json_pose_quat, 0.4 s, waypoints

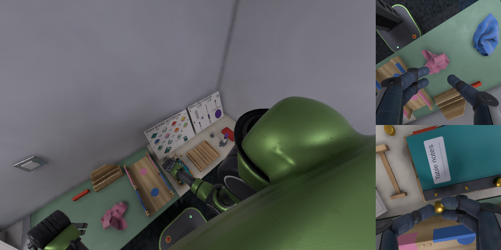R 466 -168 828, 0 0 -100, -99 14 0, 9, tips 0 -14 128, 12 12 130, -12 11 130. L 402 342 1085, 0 0 -100, 57 82 0, 32, tips 0 25 145, 12 -24 147, -12 -24 147. Base. Head -39 50. Camera 93 -48 1814, 50 -40 -77, -62 -78 0
{"right": {"position": [0.466, -0.168, 0.828], "rotation": [0.000, 0.657, -0.754, 0.002], "gripper": 0.009, "thumb": [0.000, -0.014, 0.128], "index": [0.012, 0.012, 0.130], "middle": [-0.012, 0.011, 0.130]}, "left": {"position": [0.402, 0.342, 1.085], "rotation": [0.001, 0.300, 0.954, 0.001], "gripper": 0.032, "thumb": [0.000, 0.025, 0.145], "index": [0.012, -0.024, 0.147], "middle": [-0.012, -0.024, 0.147]}, "base": [0.000, 0.000, 0.000], "head": [-0.675, 0.873]}

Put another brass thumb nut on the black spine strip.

{"right": {"position": [0.468, -0.177, 0.818], "rotation": [-0.004, 0.656, -0.754, -0.003], "gripper": 0.000, "thumb": [0.000, -0.012, 0.127], "index": [0.012, 0.010, 0.129], "middle": [-0.012, 0.009, 0.129]}, "left": {"position": [0.402, 0.342, 1.084]}}
